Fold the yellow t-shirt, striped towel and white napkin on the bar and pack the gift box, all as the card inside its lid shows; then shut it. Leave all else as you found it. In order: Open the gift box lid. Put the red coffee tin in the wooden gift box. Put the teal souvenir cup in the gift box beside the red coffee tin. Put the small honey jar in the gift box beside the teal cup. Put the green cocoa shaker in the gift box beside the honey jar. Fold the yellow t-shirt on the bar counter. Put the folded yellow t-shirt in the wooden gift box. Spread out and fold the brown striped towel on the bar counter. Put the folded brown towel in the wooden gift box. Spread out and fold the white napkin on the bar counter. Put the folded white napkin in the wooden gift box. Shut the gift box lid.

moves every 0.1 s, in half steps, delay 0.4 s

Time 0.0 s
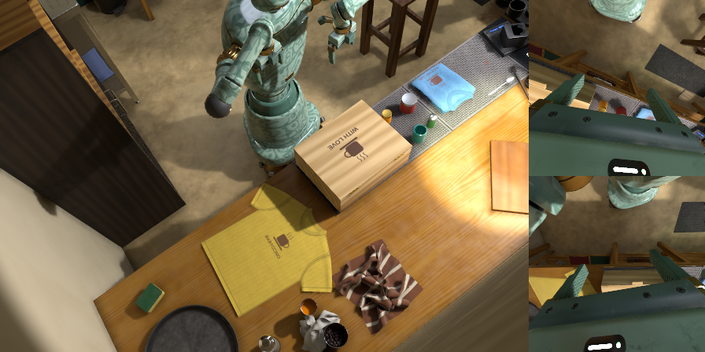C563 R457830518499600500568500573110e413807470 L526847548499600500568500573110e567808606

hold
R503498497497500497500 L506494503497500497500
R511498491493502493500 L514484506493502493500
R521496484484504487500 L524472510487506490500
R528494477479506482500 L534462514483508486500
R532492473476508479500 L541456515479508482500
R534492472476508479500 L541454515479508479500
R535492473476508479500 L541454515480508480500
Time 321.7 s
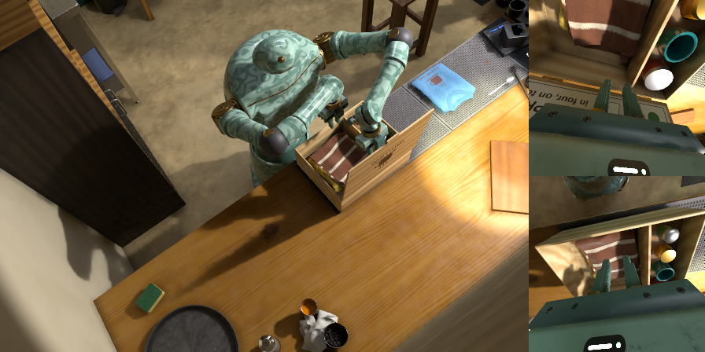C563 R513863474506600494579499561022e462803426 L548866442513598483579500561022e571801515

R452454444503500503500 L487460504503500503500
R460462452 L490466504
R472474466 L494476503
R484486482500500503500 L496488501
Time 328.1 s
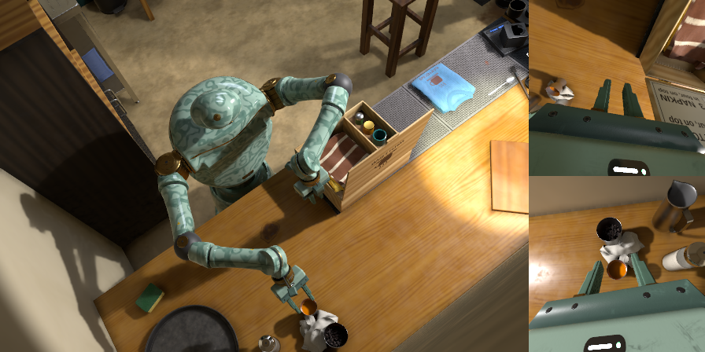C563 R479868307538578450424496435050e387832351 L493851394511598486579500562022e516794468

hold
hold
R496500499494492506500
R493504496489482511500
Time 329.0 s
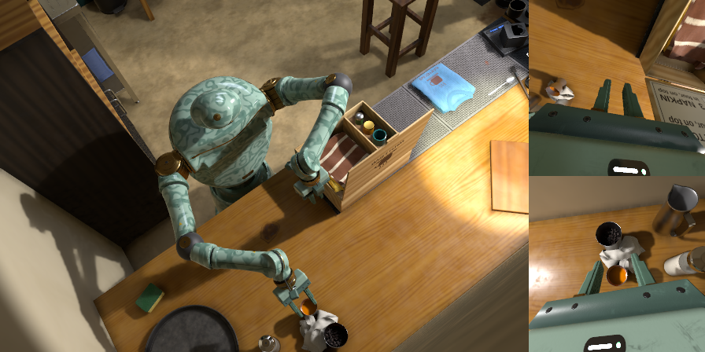C563 R480869305540576449427493432050e388834352 L493851394511598486579500562022e516794468

R486514489477458526500
R486514489477458526500
R486516486476458527497
R486516486477458526500
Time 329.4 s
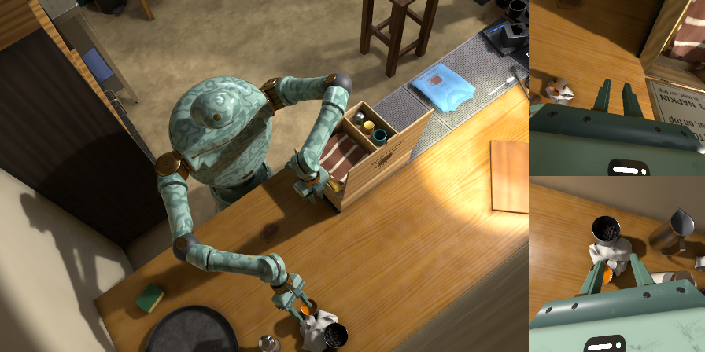C563 R477873302541576449453469417047e386834351 L493851394511598486579500562022e516794468

R486518486477458526497
R487522484477460526500
R487526482476460527500
R489526483475458526500
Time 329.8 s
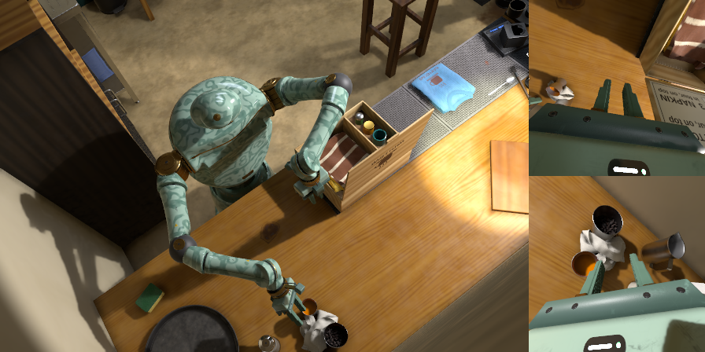C563 R475876299542575449487449415044e383834350 L493851394511598486579500562022e516794468

R489528483476458524497
R491536480480464520500
R497546477485474516500
R503548480490484510500
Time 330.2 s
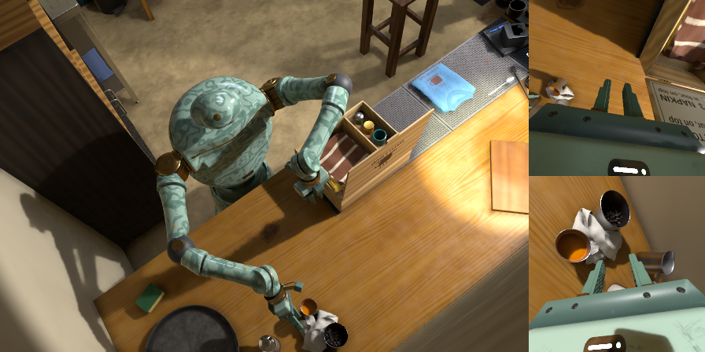C563 R472881295543575449522437426043e381835350 L493851394511598486579500562022e516794468

R506540486494492506500
R504522493
hold
hold
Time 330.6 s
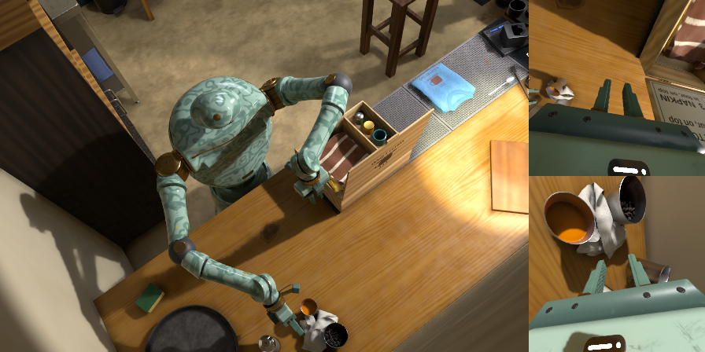C563 R471890291545574450547433443040e380838349 L493851394511598486579500562022e516794468

hold
R499498501
hold
R499502499501504499500
R499508496504506496497
